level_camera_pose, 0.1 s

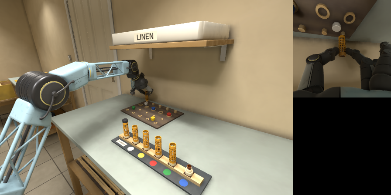R -18 327 1020, 33 76 56, -82 -6 57, 16, tips 0 -20 174, 30 114 165, 0 19 177, -30 114 165. Camera 416, -2 33 94, 100 5 0
R495582505533576556418494557016t500500500i500500500m500500500r500500500

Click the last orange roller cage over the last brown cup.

R498578496536576554421494561001t500532482i500492505m500449467r500492505
